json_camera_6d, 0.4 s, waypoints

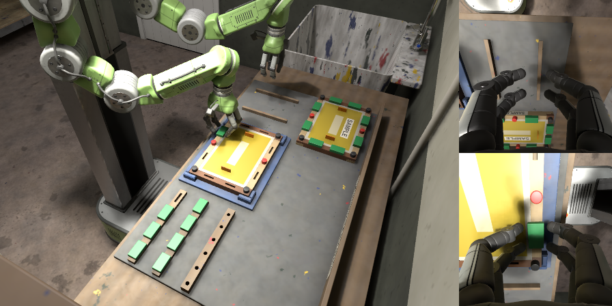R -23 -81 1115, -2 71 71, -90 -32 30, 34, tips 18 -25 146, 18 25 146, -18 25 146, -18 -24 146. L 158 -306 1238, 0 69 73, 45 -65 61, 30, tips 18 23 146, 18 -23 146, -18 -23 147, -18 23 147. Base. Camera 813, 0 -69 -72
{"right": {"position": [-0.023, -0.081, 1.115], "rotation": [-0.437, 0.631, -0.641, -0.899, -0.321, 0.297], "gripper": 0.034, "thumb": [0.018, -0.025, 0.146], "index": [0.018, 0.025, 0.146], "middle": [-0.018, 0.025, 0.146], "ring": [-0.018, -0.024, 0.146]}, "left": {"position": [0.158, -0.306, 1.238], "rotation": [-0.892, -0.329, 0.311, 0.453, -0.646, 0.614], "gripper": 0.030, "thumb": [0.018, 0.023, 0.146], "index": [0.018, -0.023, 0.146], "middle": [-0.018, -0.023, 0.147], "ring": [-0.018, 0.023, 0.147]}, "base": [0.000, 0.000, 0.000]}

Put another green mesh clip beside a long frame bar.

{"right": {"position": [-0.030, -0.069, 1.072], "rotation": [-0.436, 0.630, -0.642, -0.900, -0.320, 0.297], "gripper": 0.037, "thumb": [0.019, -0.026, 0.147], "index": [0.018, 0.027, 0.146], "middle": [-0.018, 0.027, 0.146], "ring": [-0.018, -0.027, 0.146]}, "left": {"position": [0.158, -0.306, 1.238], "rotation": [-0.892, -0.329, 0.311, 0.453, -0.646, 0.614], "gripper": 0.030, "thumb": [0.018, 0.024, 0.147], "index": [0.018, -0.023, 0.146], "middle": [-0.018, -0.022, 0.147], "ring": [-0.018, 0.022, 0.147]}, "base": [0.000, 0.000, 0.000]}
